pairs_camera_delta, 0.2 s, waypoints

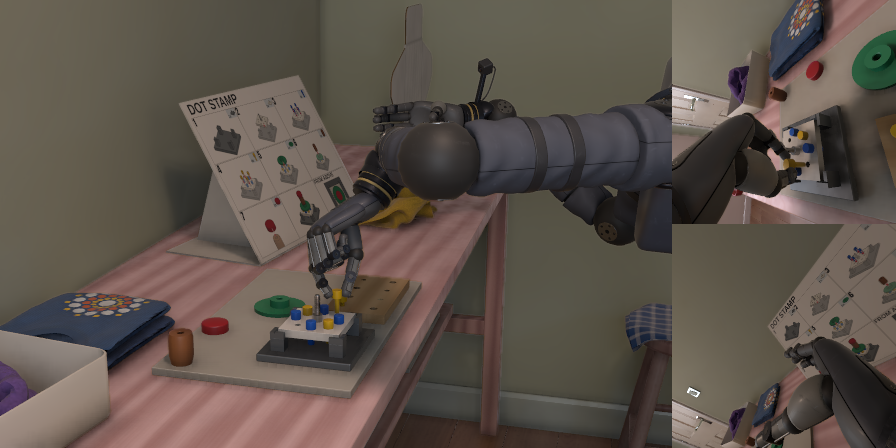R 131 -204 1892, -53 17 -83, -85 -11 52, 96, tips 15 -12 123, 21 106 124, 4 106 125, -13 107 122, -28 104 102. L 2 92 1433, 7 99 -14, 98 -4 21, 2, tips 15 -35 125, 16 -60 125, 7 -45 64, -10 -42 58, -22 -41 52. Base. Camera 562, 0 -96 -26

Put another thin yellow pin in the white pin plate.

R: position x=-1 y=+1 z=+1 | L: position x=+0 y=+10 z=+3 rotation rx=+0.1 ry=+0.0 rz=+0.0 grip=-2 thumb thumb_x=+1 thumb_y=-8 thumb_z=-2 index index_x=+1 index_y=+7 index_z=-2 middle middle_x=+0 middle_y=+0 middle_z=+0 ring ring_x=+0 ring_y=+0 ring_z=+0 little little_x=+0 little_y=+0 little_z=+0 | base forward=+0 left=+0 turn_left=+0.0
